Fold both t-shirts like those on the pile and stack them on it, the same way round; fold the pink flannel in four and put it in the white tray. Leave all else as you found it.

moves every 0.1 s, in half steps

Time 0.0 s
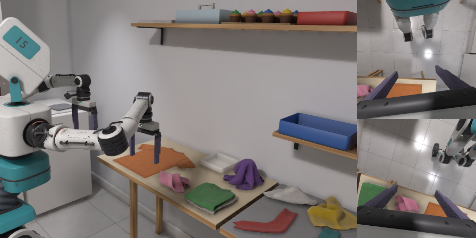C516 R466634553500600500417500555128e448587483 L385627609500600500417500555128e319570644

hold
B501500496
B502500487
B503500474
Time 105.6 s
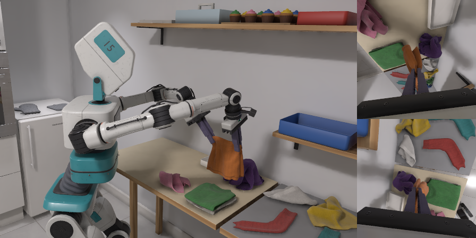C516 R571621559524594525437534430008e487573514 L546621581556579477565474571007e476583662

hold
hold
hold
hold
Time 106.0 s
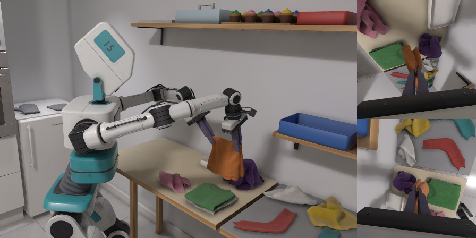C516 R571621559524594525438534430008e487573514 L546621581556579477565474571007e476583662

hold
hold
hold
hold
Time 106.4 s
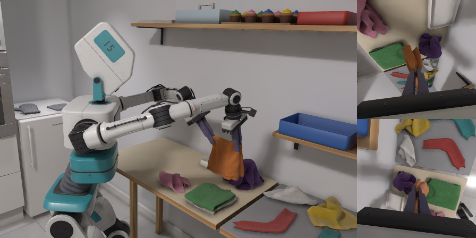C516 R571621559524594525438534430008e487573514 L546621581556579477565474571007e476583662

hold
hold
hold
hold
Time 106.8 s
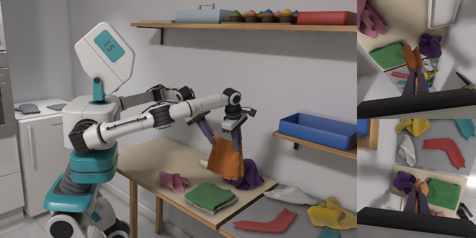C516 R571621559524594525438534430008e487573514 L546621581556579477565474571007e476583662

hold
hold
R500516500 L500514500502500496500
R498530500502500500500 L498530498504500494500
R498534498504500498500 L498534498505502492500
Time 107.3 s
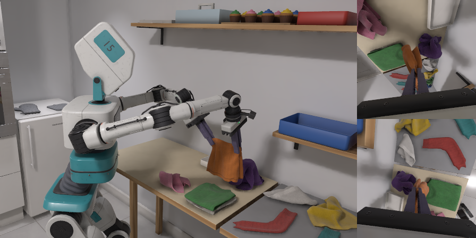C516 R571625559524594525438535430008e487574511 L546625581558578478565472571007e476584662

R498528498 L498530498505502492500
R498524498502500498500 L498524498505500492500
R498520496 L498520496505500492500
R493514489502500496500 L493516491505500492500
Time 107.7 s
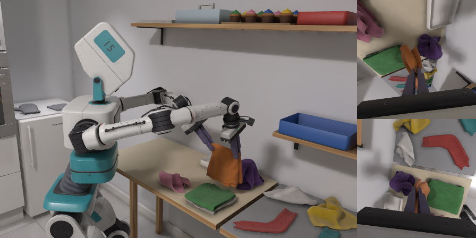C516 R570630558526593527438537431008e487576505 L546630580563575481563465569007e476586663

R487510485504500494500 L487510485504500494500
R479506479506500494500 L479506479504500494500
R476504474506500496500 L476506474506500494500
R472506472506500496500 L474506472506500496500
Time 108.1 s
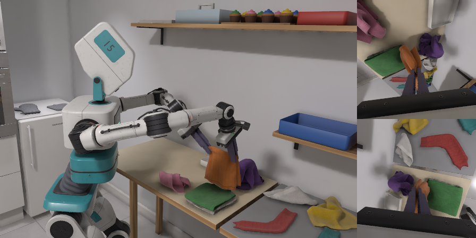C516 R567632555529591530439542432008e484575492 L543632577566573483562460568007e477586659

R472508470506500496500 L474506470504500496500
R474510470504500496500 L474510470504500494500
R474514472504500496500e474498448 L474514472506500494500
R474518472506500494500e472500448 L474518472506500494500
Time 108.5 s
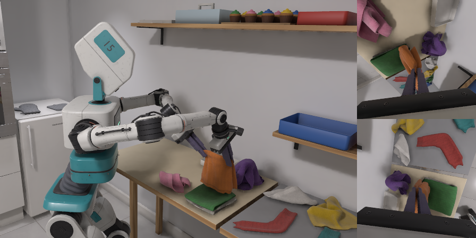C516 R560635548533588534441547434008e478574479 L536634569569571487560454566007e479586653

R474518472506500494500 L472518472506500494500
R474520472504498496500 L474522472506500494500
R476522472504498496500 L476522474504500494500
R476526474506500496500 L476526474504500496500e505500462
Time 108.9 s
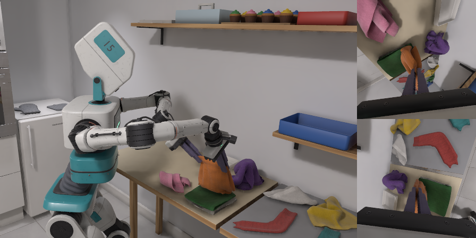C516 R555639542537585538444552436008e472577469 L530639563572569490558449564007e481587645

R476528476506500496500 L476528474506500496500
R476532476506500494500 L478528474506500494500
R478534476504500494500 L478532476504500494500
R480534477504500494500 L479534479504500494500
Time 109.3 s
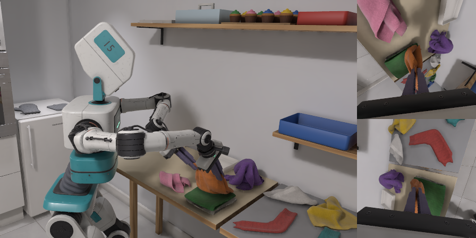C516 R550645537540582541445557439008e466581460 L526645558574567492556445562007e482589637

R481532479506500496500 L481534479506500494500
R483534481506500496500 L483534481506502496500
R485534483504500496500 L485534483504500496500
R487532487504500494500 L487534487504500496500
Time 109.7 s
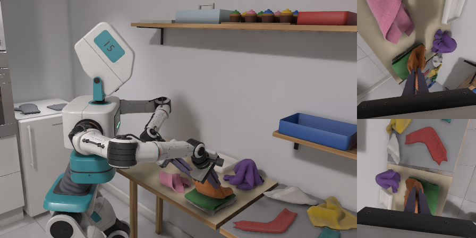C516 R546653532543579544447561441008e461586454 L522653554577564495554440559007e482593629

R489532487504500494500 L487532487504500496500
R491532487504500496500 L489530487504500496500
R491530489504500496500 L493528489504500494500
R493526491 L494526494
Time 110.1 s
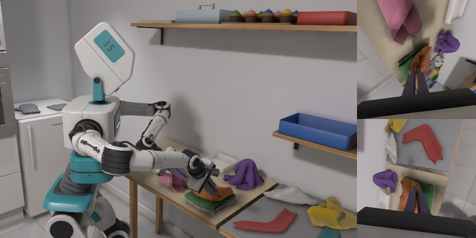C516 R543660529545576547450565443008e457590451 L519660551579561497551436557007e482597623

R494524494502500498500 L494524494502500498500
R496522496502500498500 L496524496502500498500e499504484
R496522496502500498500e498506498 L496522496502500498500e497506484
R498520496502500496500e494504496 L498520496502500498500
